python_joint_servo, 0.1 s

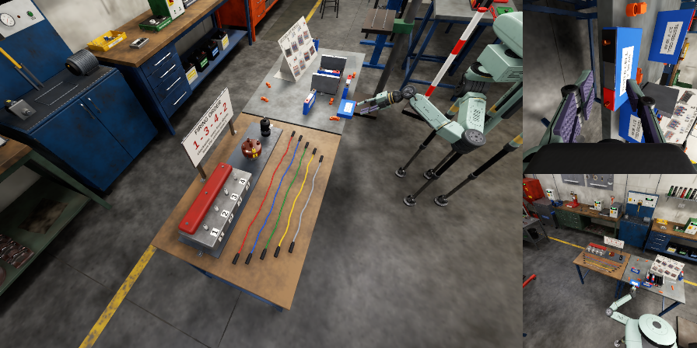R joints -77 79 83 135 128 61 45, 750 1 44, 77 -25 -59, 56 -18 81, 46. Torso joints 606. Base. Camera 1204 1137 947, 11 -56 -82, -99 -9 -7
arm.servo_j([-1.341, 1.386, 1.443, 2.355, 2.236, 1.073, 0.784])
arm.gripper.move(0.046)
torso.move(0.606)
base.move(0.000, 0.000, 0.000)

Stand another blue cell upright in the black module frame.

arm.servo_j([-1.452, 1.223, 1.560, 2.426, 2.520, 0.939, 0.782])
